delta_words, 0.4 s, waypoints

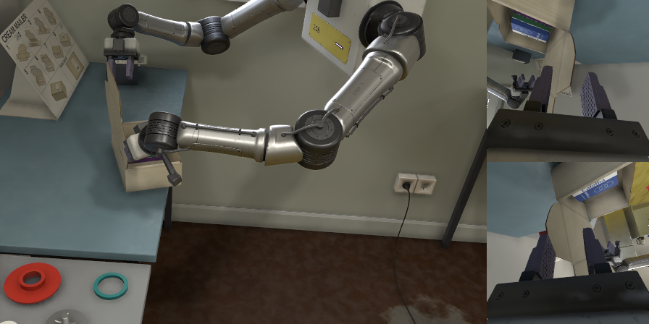R -293 770 1529, 5 74 -67, 100 -10 -3, 40. L -177 768 1129, -39 70 60, -80 6 -59, 40. Base. Camera 965, 5 57 82, 100 -10 0

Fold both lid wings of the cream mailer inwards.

R left 40 up 2 tipnear 8 ccw 13 tipleft 4 L left 8 near 6 tipaway 2 cw 8 tipleft 6 B500500500
